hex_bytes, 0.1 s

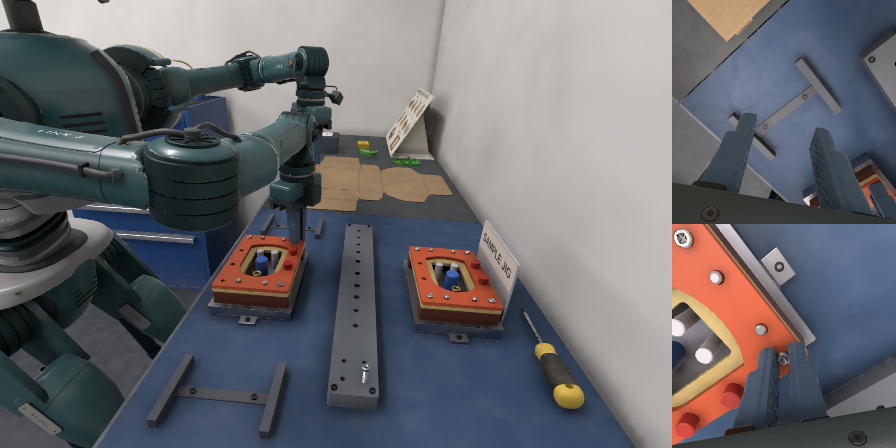R -65 331 630, 0 100 1, 47 0 88, 10. L -53 225 841, 0 100 0, 54 0 -84, 42. Base. Camera 1202, 2 43 90, 100 -4 0

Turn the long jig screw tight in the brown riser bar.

8007FF8007F580095CFEF8008008008008008009EE800800800
